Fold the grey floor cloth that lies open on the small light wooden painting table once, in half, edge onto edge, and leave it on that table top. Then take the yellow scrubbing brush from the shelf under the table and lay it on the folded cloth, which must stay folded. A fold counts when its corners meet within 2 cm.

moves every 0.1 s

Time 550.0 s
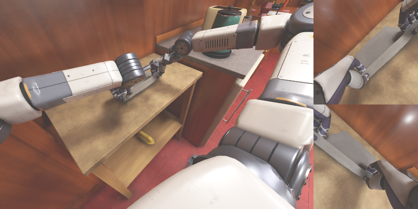C547 R502591386497600502420496561001t517555620i521573625m504570624r488567621l472571610e591521329 L466591349498600503562504422000t517451619i516438625m504439626r487444622l472444609e417540276

R488481513r500499500 L486481512m501513494
R484480517 L483480515i504524490
R482481518 L481482517500500500500
R482485518r500501500 L481485518
R486491514 L485490514
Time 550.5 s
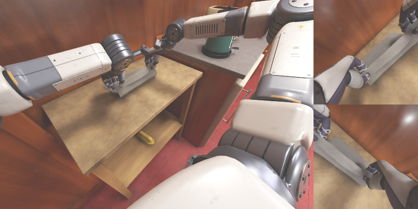C547 R494582394497600502420497561001t516555620i521573625m504570624r488567621l472571610e582516333 L458582357498600503562503422000t521451619i522438626m505439626r487445622l472444609e417536275

R493496507
R499499502r500499500 L498499502
hold
hold
Rr500501500
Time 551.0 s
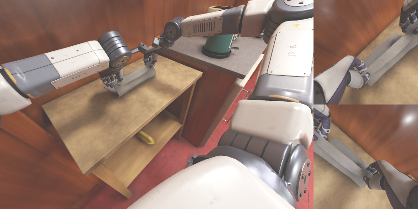C547 R493581395497600502421497561001t516555620i521573625m504570624r488566621l472571610e579516334 L456582358498600503562504422000t521451619i522438626m505439626r487445622l472444609e417536275

hold
R497500503 L498501502
R493501507r500499500 L495501506
R489503512500499500500 L491503510500499500500
R486505514 L488504513
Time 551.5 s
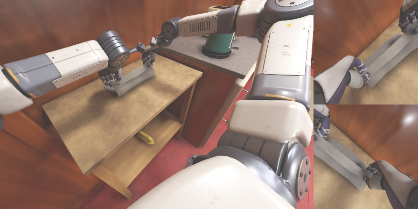C547 R490582399497600502420497560001t516555620i521573625m504570624r488566621l472571610e576516336 L454582361498600503563504422000t521451619i522438626m505439626r487445622l472444609e417537275

R485506516500499500500r500501500 L486506515500498500500
R484508517500499500500 L485508516
R485510516 L486510514
R487511514500499500500r500499500 L488511512500499500500
R490511510r500498500 L491511509
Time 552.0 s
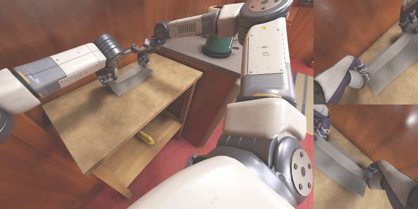C547 R483586406497600502419497559001t516555620i521573625m504570624r488567621l472571610e566519341 L448586367498600502564503424000t521451619i522438626m505439626r487445622l472444609e419540277

R493510507r500499500 L494510507
R494509505r500501500 L495509505
R496508505r500503501 L496508504
R498506503r500502500 L497506503
Rr500499500
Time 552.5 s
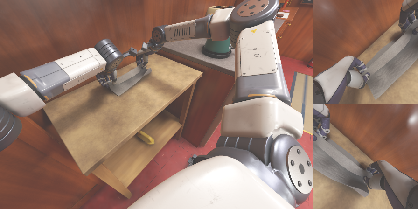C547 R481591409497600502419497559001t516555620i521573625m504570624r488568621l472571610e563521343 L445591370498600502565503424000t521451619i522438626m505439626r487445622l472444609e420542277

R500500500
Rr500497500
Rr500501500
Rt503523485i500482495m500494498r500503500l500501500 L499500500t499480489i498522491m500512495r500500499l500499500
Rt500500498i500493499m500502500r500510501l501505501 Lt497499499i499506497m499499498r500489501l499490502
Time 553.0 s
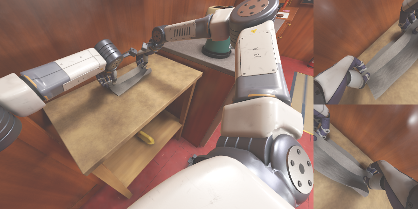C547 R481590409497600502419497559001t517555620i521573625m504570624r488568621l472572610e562521343 L445591370498600503565503424000t520451619i521438626m505438626r487444622l472443610e420542277

Rt499466505i500508501m500514501r500515501l501513501 Lt495529506i500484500m499481500r500478501l498475502
Rt499456505i500516500m500519501r500515501l500518499 Lt495544506i501475500m499475500r501473500l500474500
Rt499450503i500518500m500516501r500514500 Lt496545504i500473500m500478500r501476498l501481498
Rt499473500i500510500l500507498 Lt499523500i500485499m500487499l502488497
Rt499489499m500502500 Lt500507499i500496499m500495499r500493499l502494498
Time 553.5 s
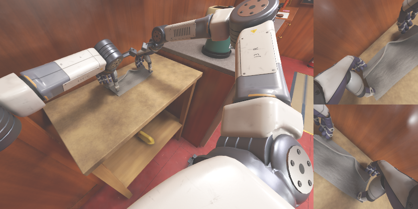C547 R481590409497600502419497559069t515505625i521589625m504589625r488588622l472591609e562521343 L445591370498600503565503424070t515496625i521410626m504412625r488412622l471413610e420542277

Ll501495499
R499498501 L500498500t500499500
R497492502 L498492502l500499500
R496486503 L496486503l500499500
R496480503 L496480504
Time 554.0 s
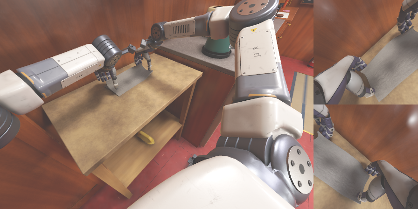C547 R480587409497600502419497559070t515504624i521590626m504589625r488589622l472591608e562520343 L444587371498600502565503424070t515496624i521411625m504410625r488410621l472408608e420541277

R497476503 L497476503
R498471503 L498471502
R498469502 L498470501
R499470500 L500470500e505489500
R500476499 L501476500
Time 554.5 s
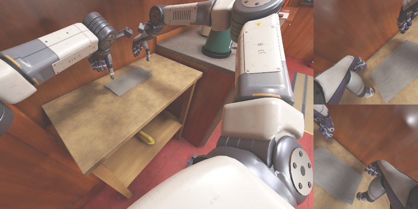C547 R479572410497600502419497559070t515504624i521590626m504589625r488589622l472591608e561517342 L443573372498600503565503424070t515496624i521411625m504410625r488410621l472408608e422535277

L501487500
hold
R500500501
hold
R501500499
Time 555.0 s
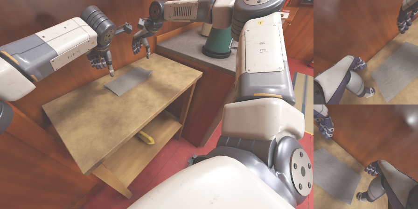C547 R479570410497600502419497559070t515504624i521590626m504589625r488589622l472591608e561516341 L443571372498600503565503424070t515496624i521411625m504410625r488410621l472408608e423534277

R506502494
R514504488e518496493
R522507482e528497489
R527512478e534500487
R528520478
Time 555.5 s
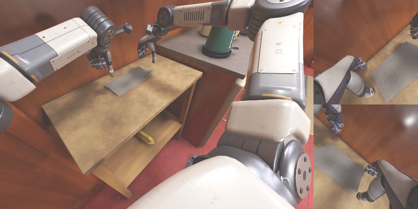C547 R488574403497600502419496559070t515504624i521590626m504589625r488589622l472591608e570515338 L443571372498600503565503424070t515496624i521411625m504410625r488410621l472408608e423534277

R526527479
R520530484
R513530489500499500500
R507528493
R505525495
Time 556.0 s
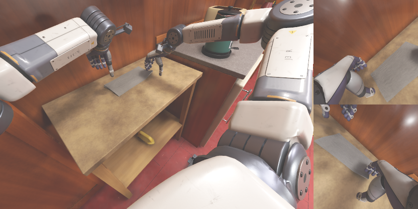C547 R495587396497600502419496558070t515504624i521590626m504589625r488589622l472591608e581520335 L443571372498600503565503424070t515496624i521411625m504410625r488410621l472408608e423534277

R504520497
R503517497
R501510498
hold
R500491500
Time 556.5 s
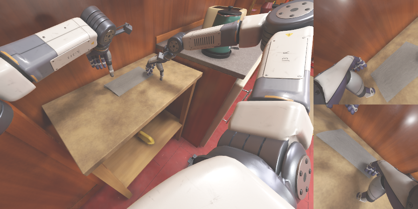C547 R497594395497600502419497558070t515504624i521590626m504589625r488589622l472591608e582522335 L443571372498600503565503424070t515496624i521411625m504410625r488410621l472408608e423534277

R500479500
R500466500
R500459500
R500458500
R500462500
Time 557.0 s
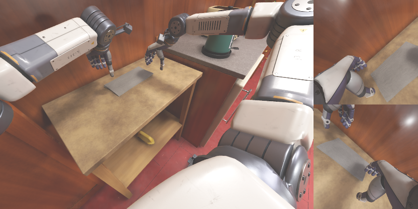C547 R497578395497600502419496558070t515504624i521590626m504589625r488589622l472591608e584518333 L443571372498600503565503424070t515496624i521411625m504410625r488410621l472408608e423534277

R500475500
hold
hold
hold
R500500500
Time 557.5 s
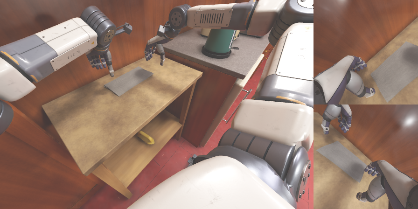C547 R497572395497600502419496558070t515504624i521590626m504589625r488589622l472591608e584517332 L443571372498600503565503424070t515496624i521411625m504410625r488410621l472408608e423534277

R501500499t500505500i500497500m500496500r500497500l500497501
R508501493500503498500t500506500i500495500m500495500r500496500l500495501 L498497492
R517502485501507496500t500506500m500495500r500496500l500495501 L496494482
R527503475501511494500t500504500i500495500m500496500r500496500l500496500e521491479 L493490470
R534504468501514492500i500499500m500499500r500497500e524491475 L492488463
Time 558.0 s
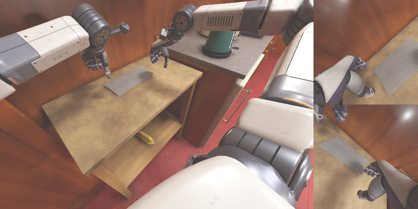C547 R503573390502600503424500565059t515510624i521584625m504584625r488585622l472586610e589515327 L442569365498600503565504424070t515496624i521411625m504410625r488410621l472408608e416532273

R539507465500516491500t501510500i500495500m500497500 L491488462
R540509464499516491500t500502500i500498500m500499500 L492489464499501499500
R541513464498516491500t500499500m500499500 L493491468
R541516465498517491500e520496473 L494492473
R541519465497517491500e516491472 L497495483
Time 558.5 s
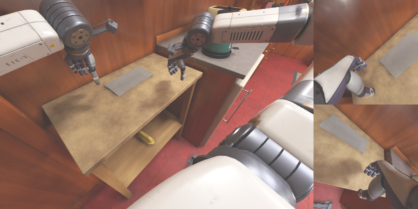C547 R526579370518598498448511585054t515513624i521581626m504582625r488583622l472584609e602515314 L438563347498600503564503423070t515496624i521411625m504410625r488410621l472408608e402528264

R541522465496516492500e512488471 L499498492
R539528468495515494500e510489474
R537533470495515496500e507489477 L500500501
R532538473495513498500
R528544476495511500500
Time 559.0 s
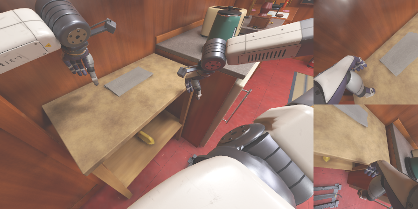C547 R543593355523596487470520593054t515512624i521581626m504582625r488583622l472584609e607510301 L438563346498600502564503423070t515496624i521411625m504410625r488410621l472408608e401528263

R521550481495509502500
R516553485496507504500
R509556489497506506500
R504557492498505507500
R499557495499505507500
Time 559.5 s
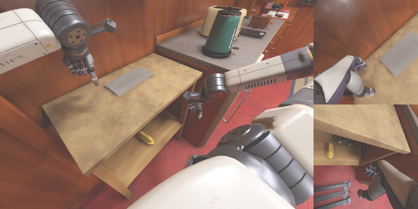C547 R549623347511597478481524595054t515512624i521581626m504582625r488583622l472584609e609519306 L438563346498600502564503423070t515496624i521411625m504410625r488410621l472408608e401528263

R495557497499505508500
R489556500500505509500
R484554502501505509500
R478551505502506508500
R474549508503507507500
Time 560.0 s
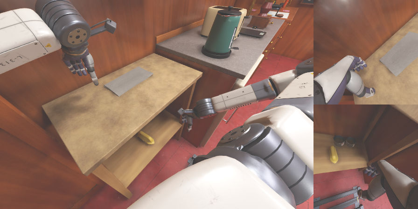C547 R542648348496597477486522597054t515512624i521581626m504582625r488583622l472584609e610542317 L438563346498600502564503423070t515496624i521411625m504410625r488410621l472408608e401528263

R469547510503508507500
R466544512503509506500
R462540514504511505500
R459536515504512504500
R457533516504512504500
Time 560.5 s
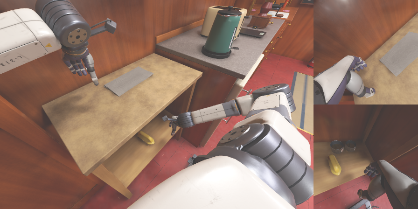C547 R522671355482597485502515599054t515512624i521581626m504582625r488583622l472584609e601573324 L438563346498600502564503423070t515496624i521411625m504410625r488410621l472408608e401528263

R455530517504513503500
R454529517503514502500
R453528517503514501500
R454529518503513501500e450545503
R454529518503513500500
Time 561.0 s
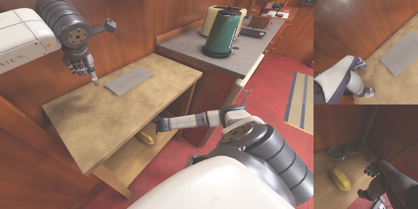C547 R499686365477597495525511596054t515512624i521581626m504582625r488583622l472584609e580599326 L438563346498600502564503423070t515496624i521411625m504410625r488410621l472408608e401527263

R458529516502512500500
R463528512502511500500
R472527509502508499500
R480525506501505499500
R489518504
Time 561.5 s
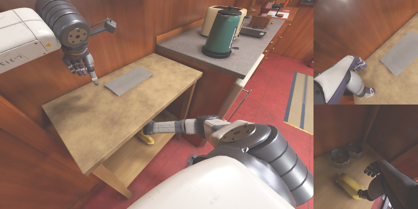C547 R483700370478597500539509592054t515512624i521581626m504582625r488583622l472584609e557613324 L438563346498600502564503423070t515496624i521411625m504410625r488410621l472408608e401527263

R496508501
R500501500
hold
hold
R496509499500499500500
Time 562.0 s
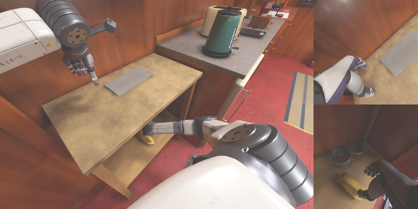C547 R483701370478597501539508592054t515512624i521581626m504582625r488583622l472584609e555614323 L438563346498600502564503423070t515496624i521411625m504410625r488410621l472408608e401527263

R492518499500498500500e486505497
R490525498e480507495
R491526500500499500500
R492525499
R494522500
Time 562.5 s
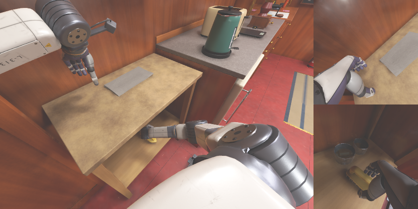C547 R478713370478597500537508593055t515512624i521582625m504582625r488583622l472584609e545618320 L438563346498600502564503423070t515496624i521411625m504410625r488410621l472408608e401528263

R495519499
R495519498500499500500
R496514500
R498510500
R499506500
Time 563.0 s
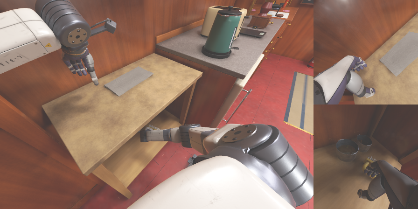C547 R477720369478597500536508593055t515512624i521582626m504582625r488583622l472584609e538621317 L438563346498600502564503423070t515496624i521411625m504410625r488410621l472408608e401528263

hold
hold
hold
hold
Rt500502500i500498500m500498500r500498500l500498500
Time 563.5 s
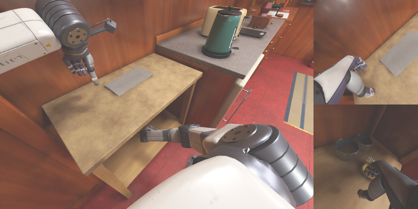C547 R477721370478597500536508593054t515512624i521582626m504582625r488583622l472584609e537621317 L438563346498600502564503423070t515496624i521411625m504410625r488410621l472408608e401528263

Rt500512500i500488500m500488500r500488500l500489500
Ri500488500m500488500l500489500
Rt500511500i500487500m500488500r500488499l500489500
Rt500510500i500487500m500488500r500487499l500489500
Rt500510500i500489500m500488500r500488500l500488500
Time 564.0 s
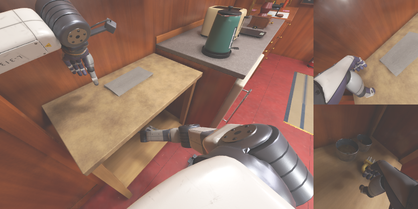C547 R477721370478597500536508593025t515526624i521565626m504567626r488567621l472570610e537621317 L438563346498600502564503423070t515496624i521411625m504410625r488410621l472408608e401528263

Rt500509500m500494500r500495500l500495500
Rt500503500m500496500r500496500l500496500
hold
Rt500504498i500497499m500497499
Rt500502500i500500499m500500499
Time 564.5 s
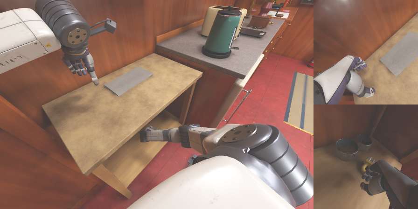C547 R477721370478597500536508593007t515535624i521557625m504558625r488559622l472561610e537621317 L438563346498600502564503423070t515496624i521411625m504410625r488410621l472408608e401528263

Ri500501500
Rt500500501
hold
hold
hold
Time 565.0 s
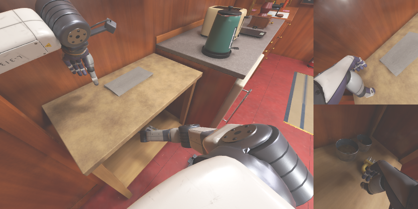C547 R477721370478597500536508593008t515535625i521559625m504559625r488559622l472561610e537621317 L438563346498600502564503423070t515496624i521411625m504410625r488410621l472408608e401528263

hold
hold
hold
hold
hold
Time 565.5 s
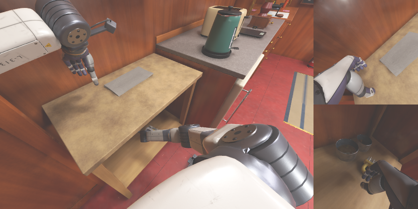C547 R477721370478597500536508593008t515535625i521559625m504559625r488559622l472561610e537621317 L438563346498600502564503423070t515496624i521411625m504410625r488410621l472408608e401528263

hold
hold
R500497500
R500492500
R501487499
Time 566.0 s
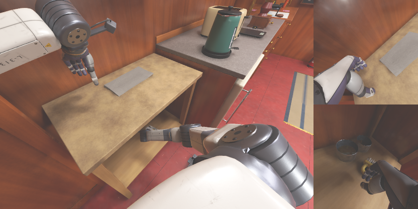C547 R477719369478597500536508593008t515535625i521559625m504559625r488559622l472561610e538621317 L438563346498600502564503423070t515496624i521411625m504410625r488410621l472408608e401528263

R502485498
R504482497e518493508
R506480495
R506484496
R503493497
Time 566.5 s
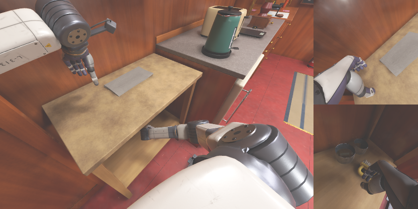C547 R479711368478597500536508593008t515535625i521559625m504559625r488559622l472561610e547618320 L438563346498600502564503423070t515496624i521411625m504410625r488410621l472408608e401528263

hold
hold
R500500500
R502500501t500491500i500508500m500508501r500509500l500508500
R506499506501502500500t500480500i500520500m500518501r500516500l500515500
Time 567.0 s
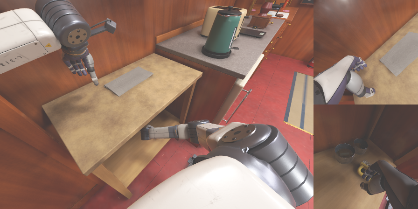C547 R479710368478597500536508593017t515531625i521563625m504563625r487563622l472565610e548618320 L438563346498600502564503423070t515496624i521411625m504410625r488410621l472408608e401528263

R511499510502504499500t500471500i500527500m500523501r500528500l498526500
R515498514502505498500i500521500m500517500r500522500l500521499
R518498517503505498500m500513499l501513498
R519498519503505498500
R519500518503505498500
